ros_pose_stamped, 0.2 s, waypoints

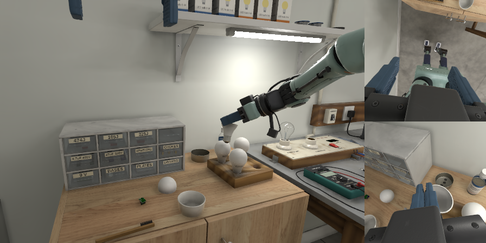R 655 -195 205, 73 48 -48, 57 -82 4, 5. L 323 167 442, 0 0 -100, 0 -100 0, 94. Camera 46 206 380, 90 -36 -25, -36 -93 1
right_pose: {position: {x: 0.6550, y: -0.1947, z: 0.2050}, orientation: {x: -0.819, y: -0.266, z: -0.491, w: 0.133}}
right_gripper: {position: 0.0052}
left_pose: {position: {x: 0.3229, y: 0.1666, z: 0.4419}, orientation: {x: 1.000, y: 0.000, z: 0.001, w: 0.000}}
left_gripper: {position: 0.0940}

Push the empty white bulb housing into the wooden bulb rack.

right_pose: {position: {x: 0.6366, y: -0.2377, z: 0.1967}, orientation: {x: -0.778, y: -0.337, z: -0.526, w: 0.062}}
right_gripper: {position: 0.0046}
